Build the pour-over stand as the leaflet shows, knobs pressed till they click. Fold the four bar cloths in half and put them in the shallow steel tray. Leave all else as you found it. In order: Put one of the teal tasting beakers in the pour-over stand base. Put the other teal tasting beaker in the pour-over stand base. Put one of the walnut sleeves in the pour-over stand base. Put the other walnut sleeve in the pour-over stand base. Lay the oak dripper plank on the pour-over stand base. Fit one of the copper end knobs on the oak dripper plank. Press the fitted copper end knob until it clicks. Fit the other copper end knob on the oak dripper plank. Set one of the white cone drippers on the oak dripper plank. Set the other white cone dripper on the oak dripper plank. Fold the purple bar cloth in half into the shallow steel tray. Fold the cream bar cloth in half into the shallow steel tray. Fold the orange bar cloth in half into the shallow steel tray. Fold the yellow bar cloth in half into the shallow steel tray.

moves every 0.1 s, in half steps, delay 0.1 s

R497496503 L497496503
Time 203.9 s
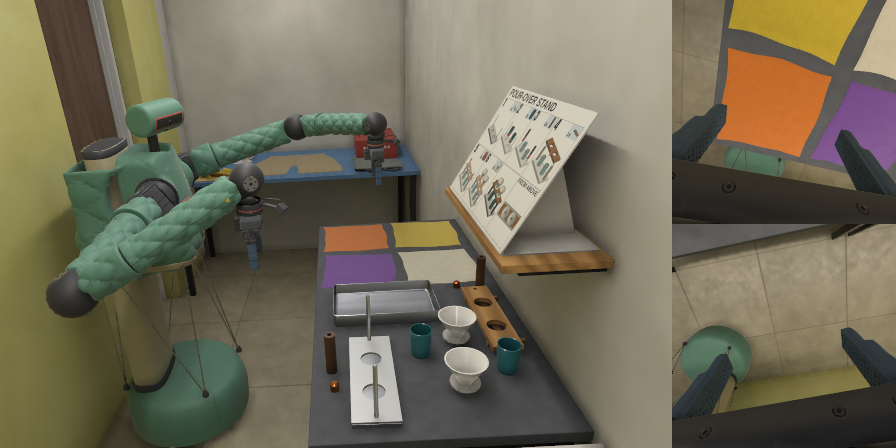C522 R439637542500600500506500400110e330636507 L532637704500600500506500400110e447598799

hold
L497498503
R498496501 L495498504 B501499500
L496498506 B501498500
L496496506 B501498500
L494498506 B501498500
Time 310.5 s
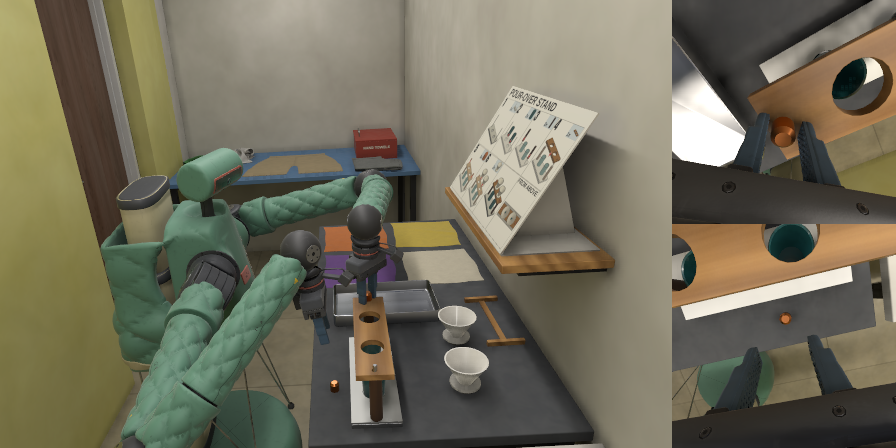C522 R485659482518598500500500400047e400674411 L511663524500600500434500425029e521624649

hold
L497494503
hold
hold
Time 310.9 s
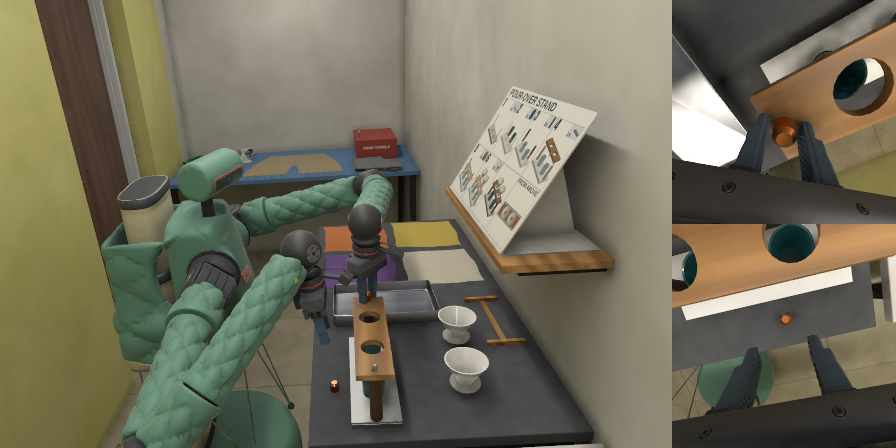C522 R485659482518598500500500400047e400674411 L511663524500600500434500425029e521624649

L498490501
L498482501
L496474501
L497470503
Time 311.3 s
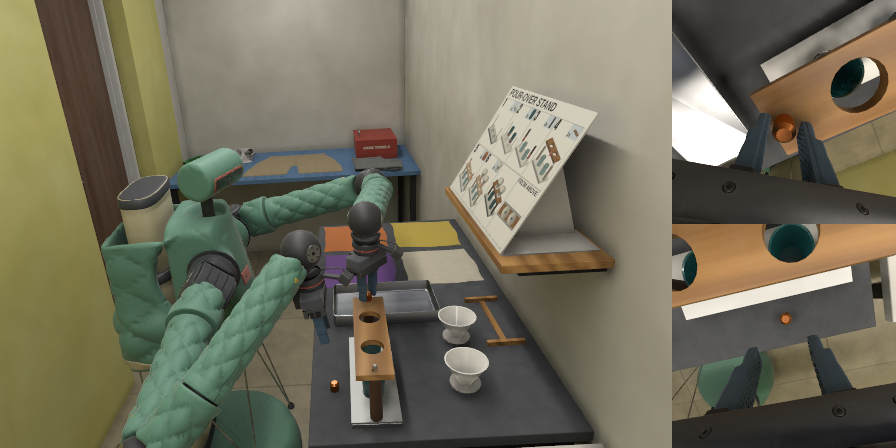C522 R485659482518598500500500400047e400674411 L511660524500600500434500425029e521623649

L499470503
L499476503
L498486501
hold
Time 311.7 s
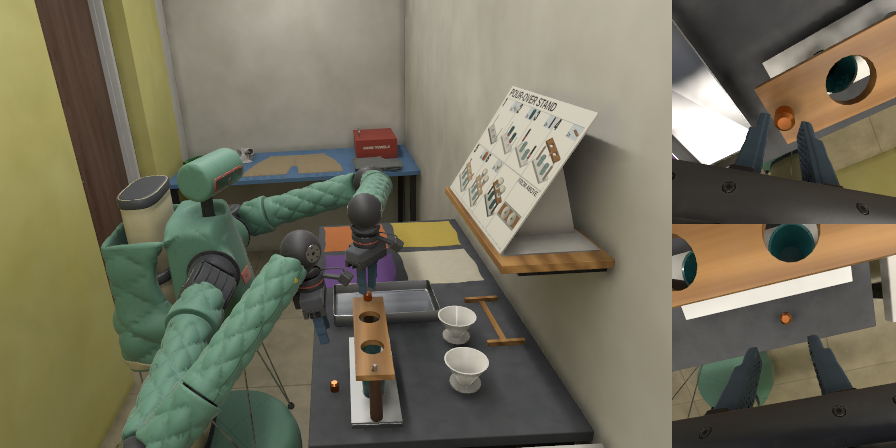C522 R485659482518598500500500400047e400674411 L511655524500600500434500425029e520621649

hold
hold
L497498503500500500471
hold
hold
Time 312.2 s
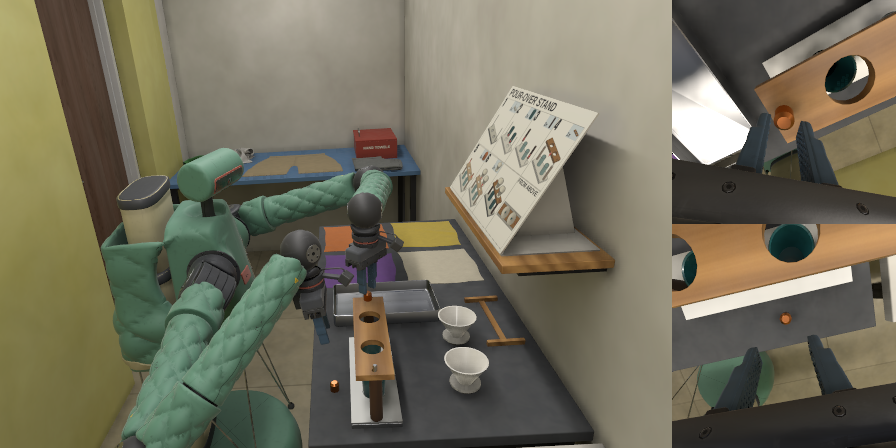C522 R485659482518598500500500400047e400674411 L511655524500600500434500425016e520621649

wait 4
L498498501
L498502501
L497504503
L497504503
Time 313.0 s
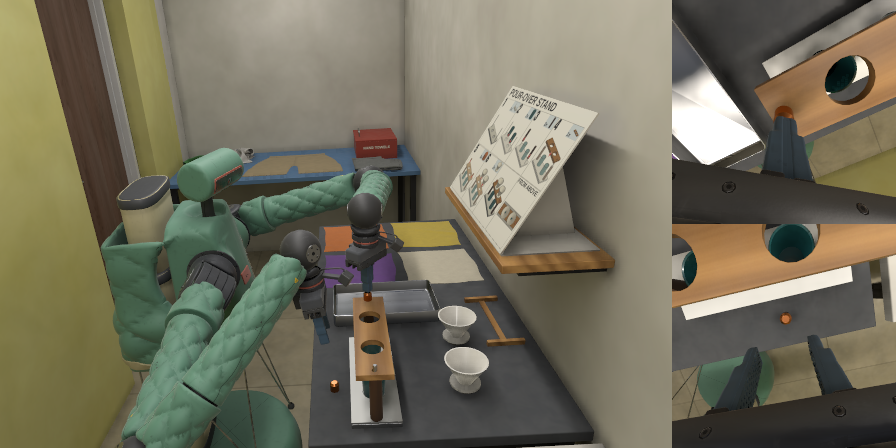C522 R485659482518598500500500400047e400674411 L511656524500600500434500425000e520621649

L499502503
L498502501
hold
L496500501
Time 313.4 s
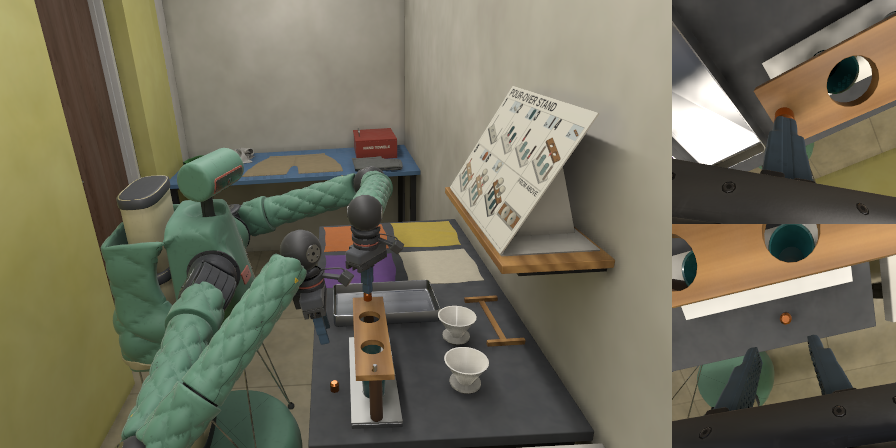C522 R485659482518598500500500400047e400674411 L511657524500600500434500425000e520621649

hold
hold
L496502501
L496504501
L496506501
L496508501
hold
hold
L498510501
L498512501
L496514501
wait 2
L496518501
hold
L496520501
L496522501
hold
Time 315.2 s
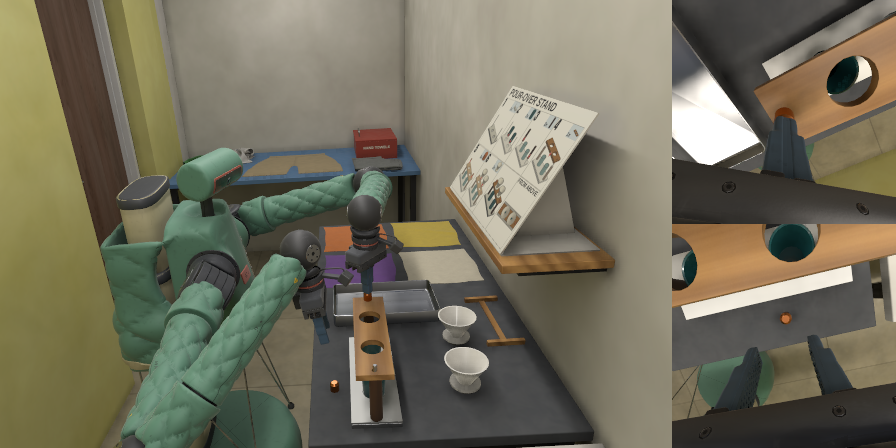C522 R485659482518598500500500400047e400674411 L511657524500600499434500425000e520622649

hold
L498524501
L496526501
L496528501
L496530501
hold
hold
L498532501
L498534501
hold
L496536501
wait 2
L496526501e502512493
L496516501e500506494
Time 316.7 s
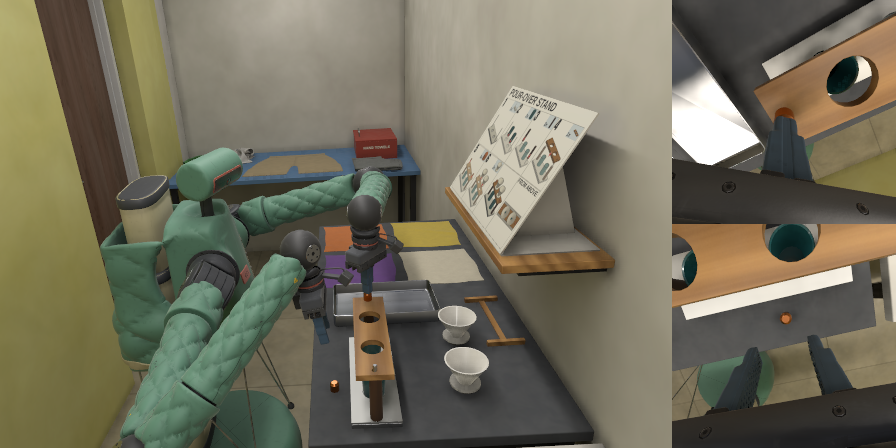C522 R485659482518598500500500400047e400674411 L511657524500600499434500425000e521622649

L496504501
L496494501500500500516
L496490501
L497490503
